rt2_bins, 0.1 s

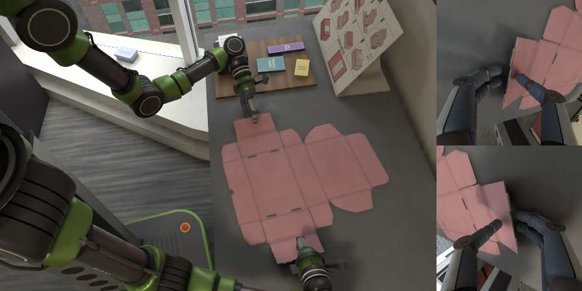R 524 -250 828, 5 45 -89, -10 -89 -45, 23, tips 0 -21 145, 12 20 146, -12 19 147. L 527 244 828, 5 -45 -89, 9 -89 45, 24, tips 0 21 145, 12 -20 147, -12 -20 146. Base. Camera 357 -465 1789, 2 55 -84, 97 -22 -11

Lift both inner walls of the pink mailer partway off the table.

0 128 131 132 135 126 126 207 128 128 128 128 128 128 128 128 128 128 125 132 119 127 130 207 128 128 128 128 128 128 128 128 128 128 128 128
